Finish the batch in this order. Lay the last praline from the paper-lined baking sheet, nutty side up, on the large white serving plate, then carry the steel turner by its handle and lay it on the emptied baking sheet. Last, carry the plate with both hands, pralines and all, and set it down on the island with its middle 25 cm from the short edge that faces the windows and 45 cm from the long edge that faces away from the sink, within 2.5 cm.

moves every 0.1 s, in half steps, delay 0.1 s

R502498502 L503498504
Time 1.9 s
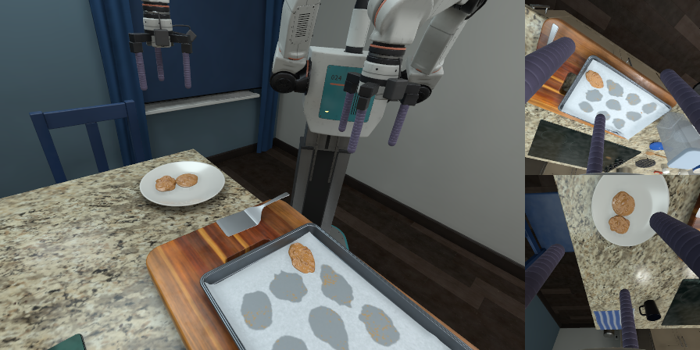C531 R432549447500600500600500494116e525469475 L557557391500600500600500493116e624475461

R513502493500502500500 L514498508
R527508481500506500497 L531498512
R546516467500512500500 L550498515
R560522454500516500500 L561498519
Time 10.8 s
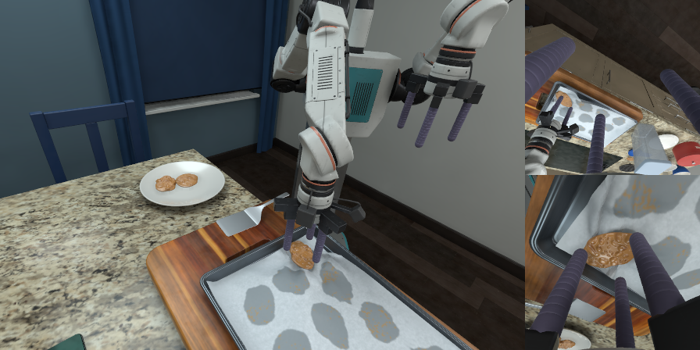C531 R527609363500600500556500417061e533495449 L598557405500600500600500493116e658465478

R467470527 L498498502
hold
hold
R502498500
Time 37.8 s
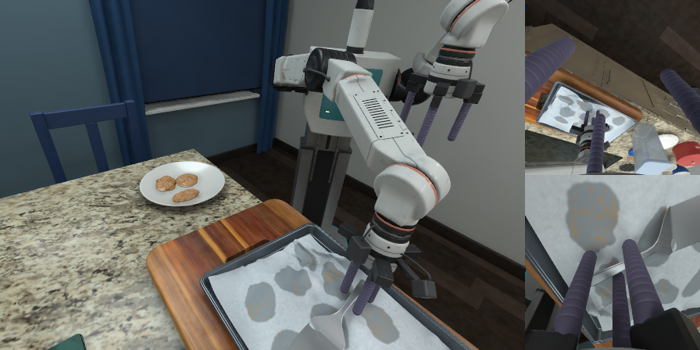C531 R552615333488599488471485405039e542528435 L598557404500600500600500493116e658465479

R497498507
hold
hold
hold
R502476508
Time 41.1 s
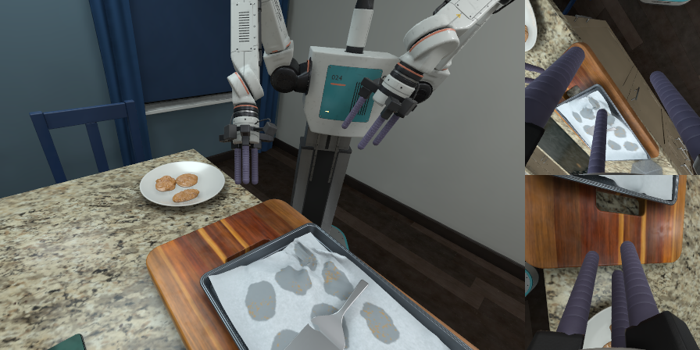C531 R494593396508581443500442418033e486467498 L565566416468594509592529527092e653467472

hold
L502498502
hold
Re509500492
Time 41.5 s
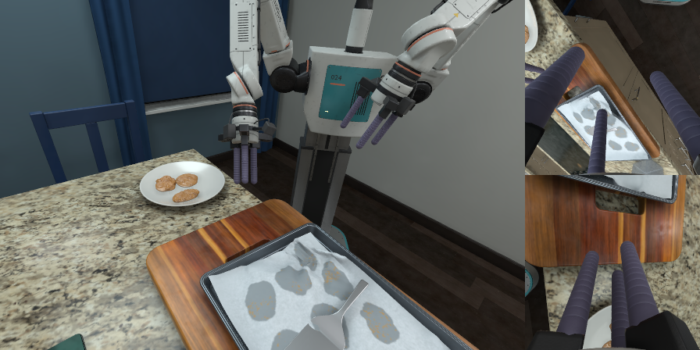C531 R494593396508581442500442418033e485467498 L565566417468594509592529527092e653467472

hold
hold
Re507500493
hold
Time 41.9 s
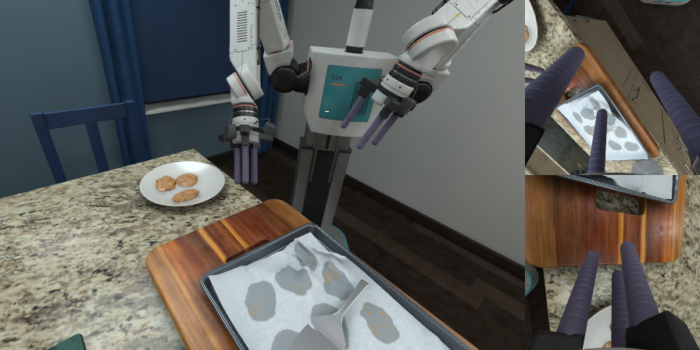C531 R494593396508581443500442418033e486467498 L565566417468594509592529527092e653467472

Re507500493
Re509500492
Re509498492
Re511498492
Re511498492
Re513498491
Re513498491
Re515498491
Re517496491
Re516496489
Re518496488
Re520496488
Re522494488
Re524494487
Re528494486
Re530492486
Re533492483
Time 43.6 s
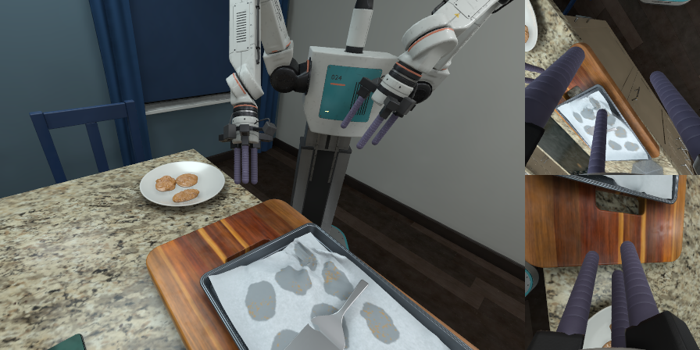C531 R494593396508582443500442418033e486467498 L565566417468594509592529527092e653467472

hold
R502496502e543490481
hold
Re551488478
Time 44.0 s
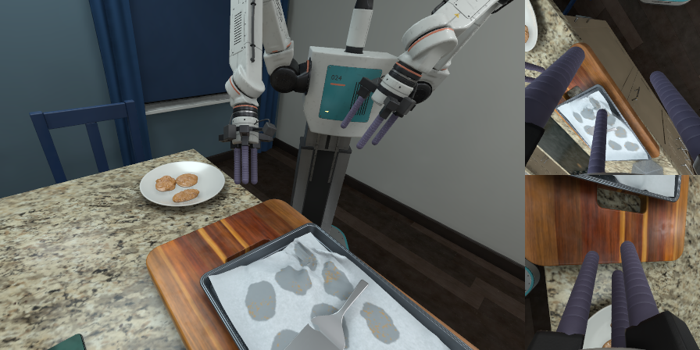C531 R494594397508582444500444417033e488466497 L565566417468594509592529527092e653467472

hold
Re568486471
Re579486466
Re587488465
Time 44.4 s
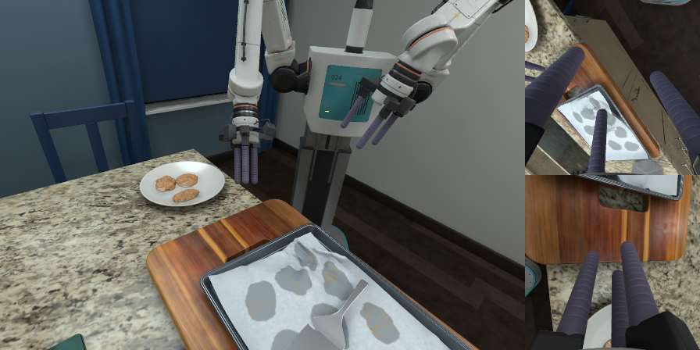C531 R494594398508583445500444417033e494464495 L565566417468594509592529527092e653467472

Re593492464
Re591494464
Re573500467
Re558504472
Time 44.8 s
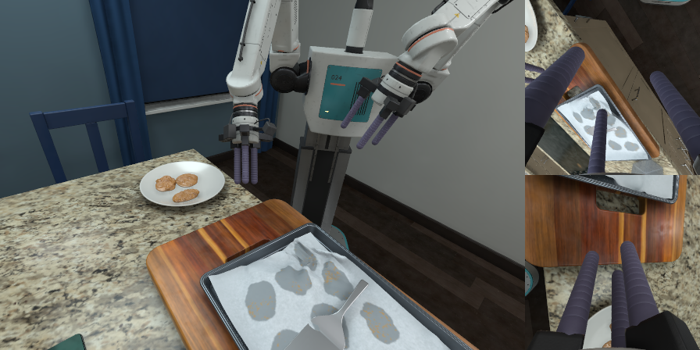C531 R494593396508582443501442418033e512463489 L565566417468594509592529527092e653467472

Re556508475
R489498514498498500500e545508479 L487502507503496504493
R461496542492494500500e496500501 L453510519507486515500
R440494567485490497500e445494523 L425518531510480522486
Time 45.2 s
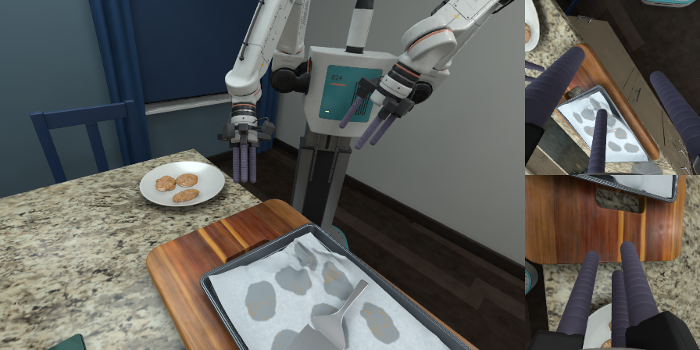C531 R490593400509580441502440420033e519463487 L561567418463592510589533532085e652468471

R429494577483488495500e433496523 L411522536510476522500
R429494575483488497500e457504500 L411520534511476524493
R431494573483488497500e473512479 L415520533511476524500
R436494569485488497497e471518467 L420520528511474526493
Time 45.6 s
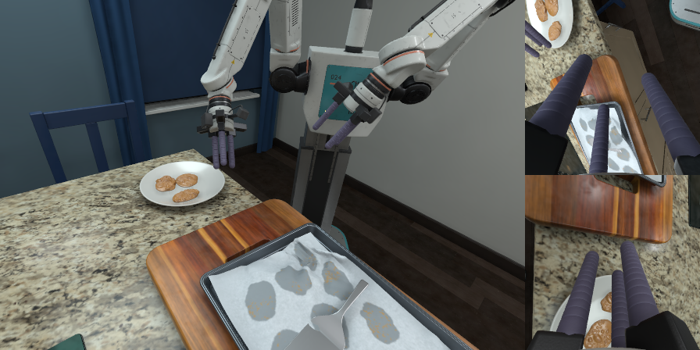C531 R474592417517571432507430429033e508463489 L541572425446584509575543550071e648471465

R436494571485488499500e456520472 L420522528511474526500
R433492574485488499500e434520486 L418520530511476526493
R431492575485488497500e420524497 L415518535511476526500
R431494575483488497500e416530500 L417518532511476524493
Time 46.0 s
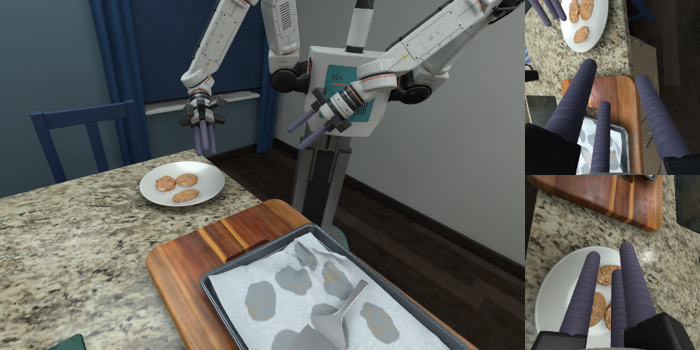C531 R459590433525562426512422439030e495467486 L522577431430571504555550566057e644477456

R433494574483488497500e413530513 L418520530511476524500
R433492574485488497500e412532521 L420520530509474527493
R435492574485486497500e417540512 L422518529509474527500
R435494574485488497500e416544518 L420518528511476526493
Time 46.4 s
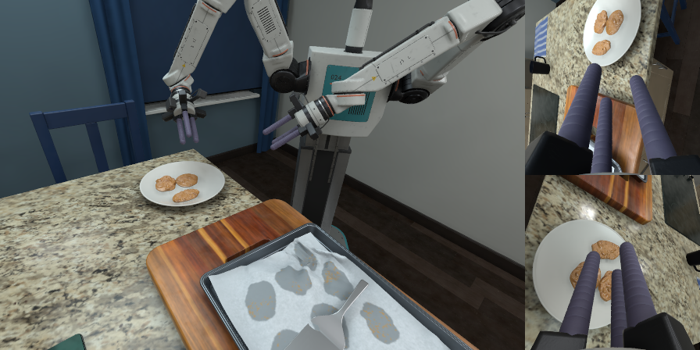C531 R443589449533552421516415451030e477475490 L503582437419558495532552579043e637490444

R433494574483488497500e417546524 L420518528511476526500
R436492571483488497497e423546533 L422516527511476524495
R441494564485490497500e433544533 L430514526508478523500
R452494556487492498500e446540527 L443512523508480521497
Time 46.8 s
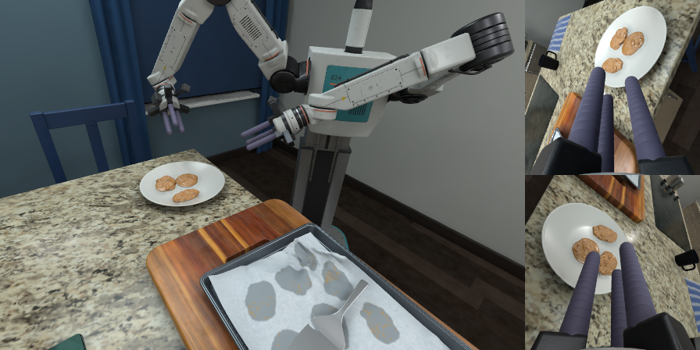C531 R428588465541541419518409463027e460484497 L486586443412544485509549587031e626511432

R467494541492494500500e461530520 L461508518505486515500
R482494524496496499500e474522511 L478504510502492510500
R494496511e486514503 L493500505501496506500
R501498504498500500500
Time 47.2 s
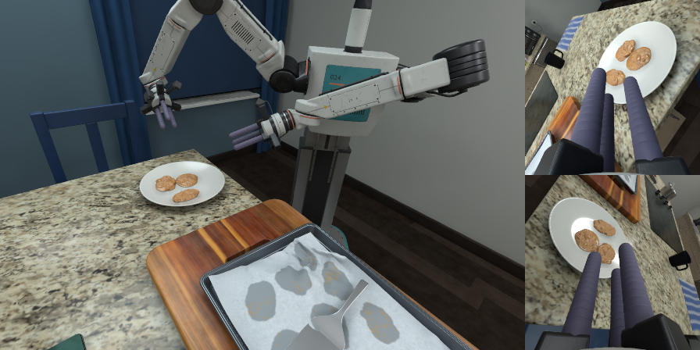C531 R423587471545538419518407467027e455488499 L479588445410538479499547588028e621520430

hold
R502496502500500500500
hold
R502498502
